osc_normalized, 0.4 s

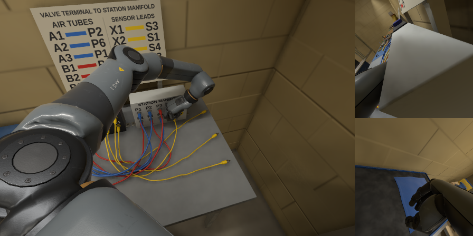R 347 -452 316, -1 1 -100, 3 -100 -1, 23, tips 17 27 123, 25 66 124, 6 66 125, -13 40 67. L 549 373 57, 1 12 -99, 80 -60 -7, 12, tips 16 -32 123, 25 -60 126, 6 -60 124, -14 -42 57. Base. Head 35 48. Camera 114 44 651, 55 38 -74, 57 -82 0

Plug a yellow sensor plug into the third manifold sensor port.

[0.000, 0.000, 0.000, 0.000, 0.000, 0.000, 0.53, 0.000, 0.000, 0.000, 0.000, 0.000, 0.000, 0.000, 0.000, 0.000, 0.000, 0.000, 0.000, -0.038, -0.058, -0.028, 0.088, -0.096, -0.015, 0.61, 0.002, 0.013, 0.000, 0.001, -0.026, -0.005, 0.000, -0.014, 0.000, 0.000, 0.000, 0.000, 0.000, 0.000, 0.000, 0.000, 0.000]
